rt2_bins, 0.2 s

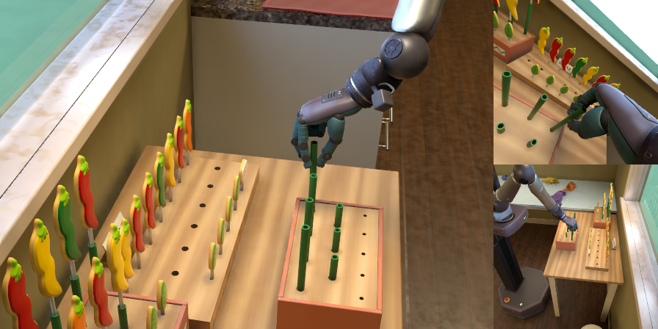R 476 192 201, 6 7 -100, 98 18 7, 4, tips 14 35 125, 24 55 127, 7 53 125, -10 41 61, -21 39 56. Base. Camera 250 1181 863, 28 -78 -56, -94 -34 2

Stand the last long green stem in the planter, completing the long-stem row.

0 127 127 119 130 126 128 255 128 128 128 128 128 128 128 128 128 128 128 128 128 128 128 128 128 128
